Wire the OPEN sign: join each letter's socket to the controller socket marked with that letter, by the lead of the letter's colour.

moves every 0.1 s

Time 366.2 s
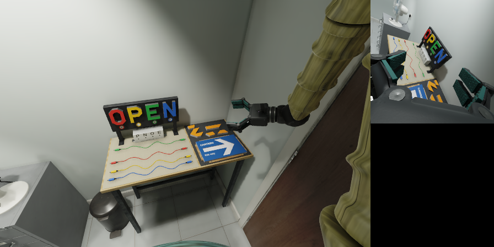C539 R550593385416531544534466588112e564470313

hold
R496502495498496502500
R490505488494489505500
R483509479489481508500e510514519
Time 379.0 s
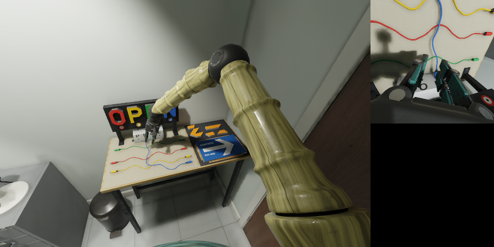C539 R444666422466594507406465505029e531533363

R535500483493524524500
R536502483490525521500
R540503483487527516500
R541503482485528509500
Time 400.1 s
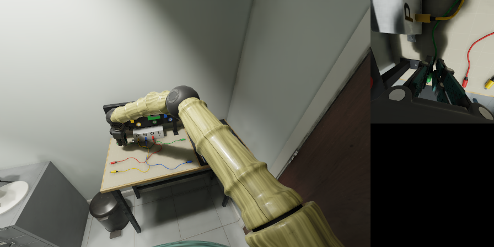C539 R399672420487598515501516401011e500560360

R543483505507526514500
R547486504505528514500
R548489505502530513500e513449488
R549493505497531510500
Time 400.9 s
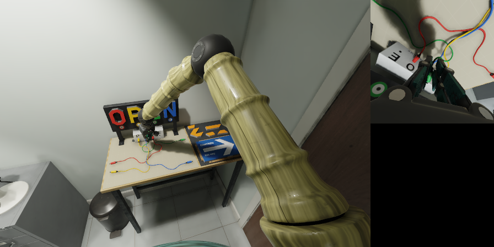C539 R441665424484595526421503439011e520527357

R547512508482526495500e531521517
R537520511483523494500e519532517
R525525514486519494500
R511524513491511495500
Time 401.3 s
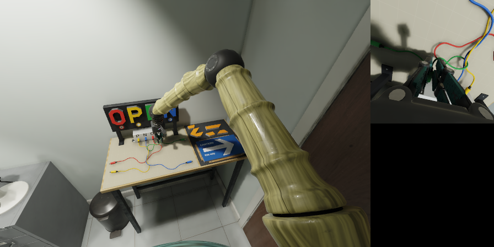C539 R458673429497600506404499471011e529539364

R501517510
R498509505
hold
hold
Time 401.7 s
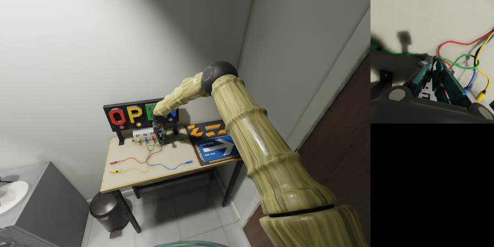C539 R458678432499600503403500474011e527545366

R499500499500500500500
R498500500
R496499504
R495498508
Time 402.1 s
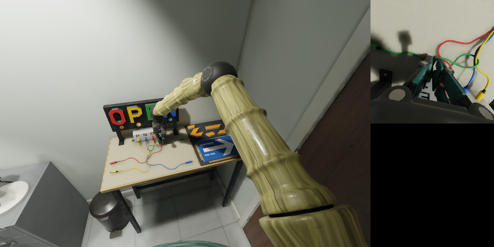C539 R457678433499600503403500474011e526546366

R496499509
R497500508500501500500
R498500507
R498500508
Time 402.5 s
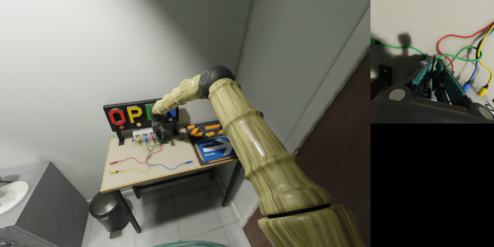C539 R456678436500600502403500475011e525549366

R497499510
R497499511
R497500511
R498501508
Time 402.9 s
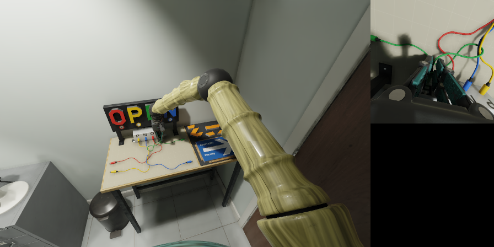C538 R455678438500600501403500475011e524551367

R499500504
R500500502
R500500500
R500499499
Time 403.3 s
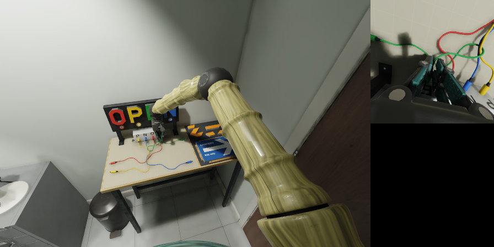C539 R456678437500600502403500475011e524550366

hold
hold
R500499499500500500518
hold
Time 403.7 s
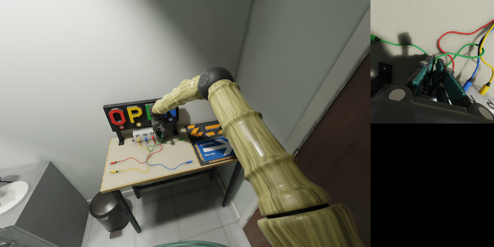C539 R456678437500600502403500475013e525550366

hold
hold
R500498499
R501487497501501501500
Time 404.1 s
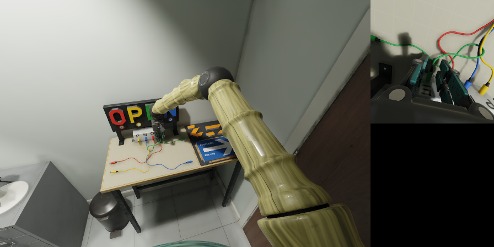C539 R456677437499600502403500475029e525549366

R502476495503505502500e509474495
R506471495508515505500e510460490
R510474496512524509500
R514479500512529512500
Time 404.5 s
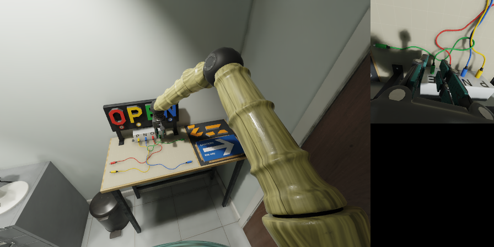C539 R458667435493599515400494496029e527532362

R518486502510530512500
R522493504507530512500
R522497505504531512500
R522503505500532511500
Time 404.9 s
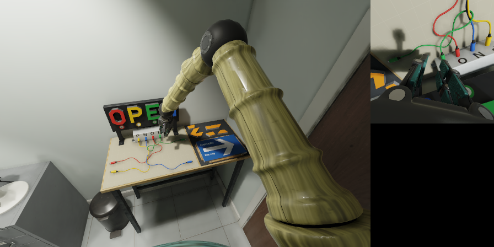C539 R468662437486594531412474539029e523519354

R522508504495532509500
R521512503491531506500
R519514503488531503500e500514508
R518516502485530500500e500519510
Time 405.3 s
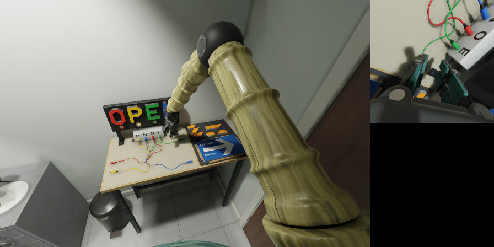C539 R477667439491596526444473579029e522521355

R517518501484528498500e497524511
R513519501485526496500e494527510
R510520501487522495500e491530510
R507519501491514497500e491526508
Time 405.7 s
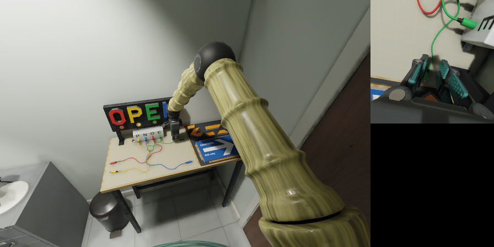C539 R483676439502600505479496598029e520533360

R504516501496506498500e496518505
R502508501499502499500e499509503
hold
hold
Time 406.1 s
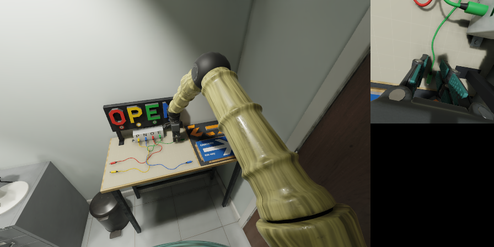C539 R484680440503600501485500599029e519538361

hold
R504506501500495500500
R509513501500491500500
R509514502500494500500
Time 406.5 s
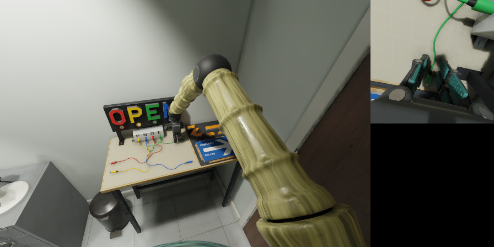C539 R486683440503600501478500598029e520540363

R507510503
hold
R502501500500500499490
R501501500500500499490
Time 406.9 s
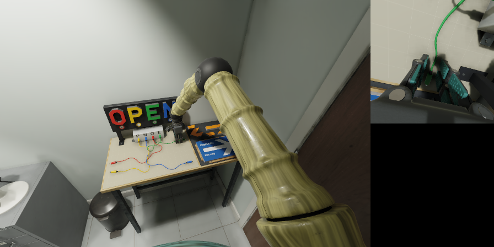C539 R488685441503600501477500597024e521542364

R500501499500500500476
R500501499
hold
hold
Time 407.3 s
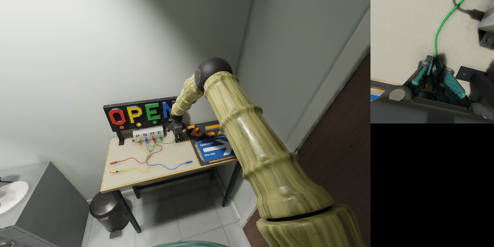C539 R488685441503600501477500597011e521542363

hold
hold
Re506502502
Re517503505
Re523505507
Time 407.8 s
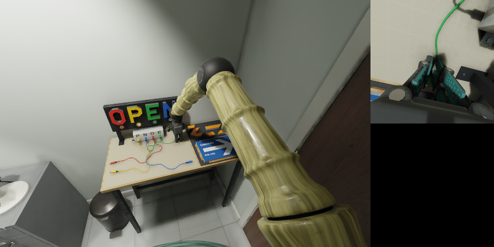C539 R488685441504600501477500597011e525542364

Re525506507
Re526508507
Re526510507
Re525510506
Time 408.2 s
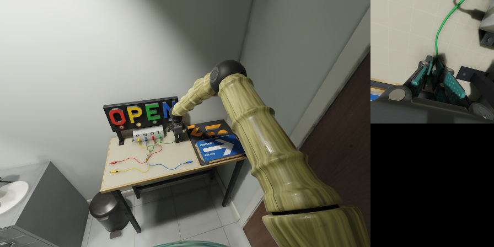C539 R488685441504600501477500597011e535545367

R500500501e526512506
R500497501501500500500e523509505
R500486500502498499500e513493499
R498476499505494497500e497477494
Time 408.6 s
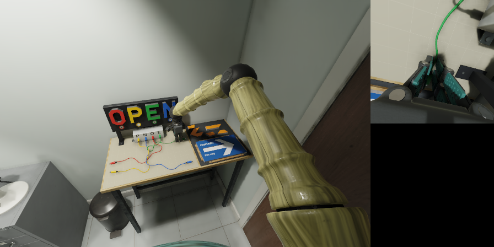C539 R488683440504600502476499597011e544547368

R492471497512487492500e475461486
R486473494517480487500
R482477492517476485500
R479482491514474484500e445470475
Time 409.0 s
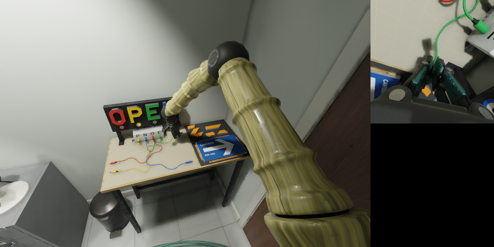C539 R483672439515595526449485585011e527529360

R477485490510473484500e453479477
R476486489506472484500e461485480
R474486488501471485500
R473486487495470488500
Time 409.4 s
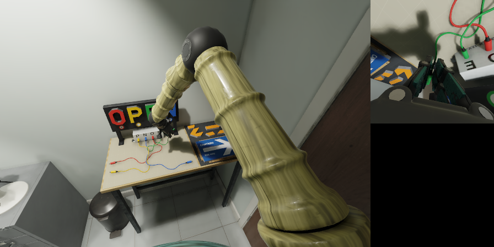C539 R472665434522587543416494553011e511522352

R474486488491470491500
R475487489489470495500e529498509
R474486490489469499500e535500512
R473487495489470503500e540506515
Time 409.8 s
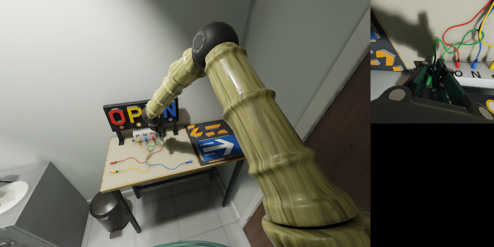C539 R460659429511592538401508509011e520520354

R475491505491473505500e544519520
R482496516493477506500
R490500521496486505500
R495501518499495503500
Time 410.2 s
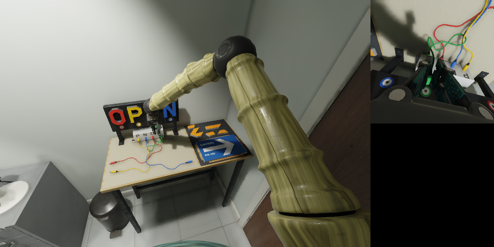C539 R452657434493596529403501475011e535529361

R497500509500499501500
hold
hold
hold
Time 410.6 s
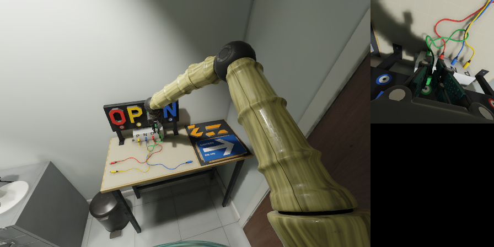C539 R452657436492595529403500474011e536532363

R500500500
hold
R498499499
hold
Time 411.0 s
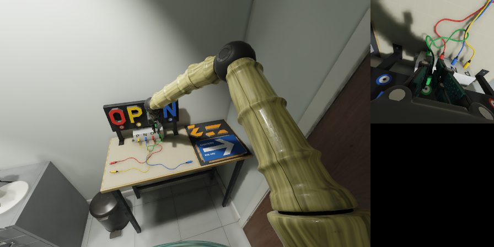C539 R451657436492595529403500474011e535532363

hold
R497500504499500500500
R495500509
R496500509499500500500
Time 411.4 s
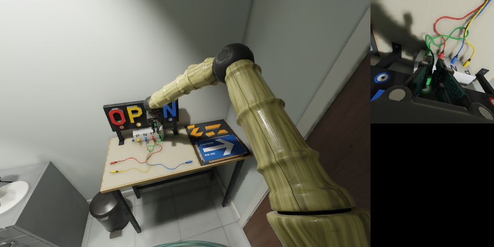C539 R450656438492596528403500474011e535534364

R498500507
R499500505
R499499504
R499497503
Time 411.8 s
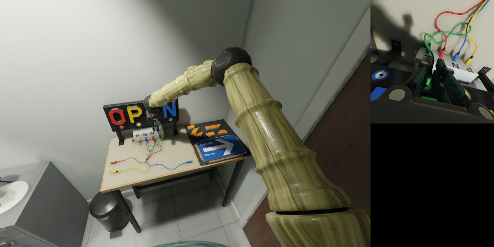C539 R449657441492596527403500474011e534536364

R499495503
R499492503
R499491504
R498493506
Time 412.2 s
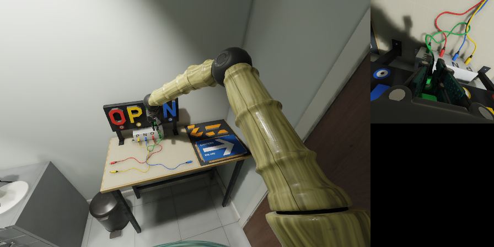C539 R449655441493596526403500474011e534536364

R498497507
R498498507
R498499508
R498498507e501502501
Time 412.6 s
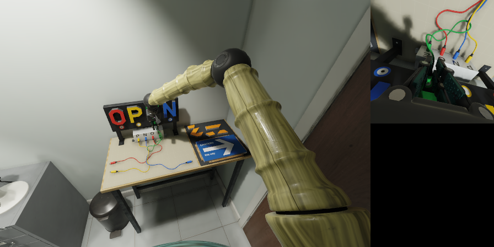C538 R449655443493596526403500474011e534537365

hold
R499498502
R500499500
R500499498
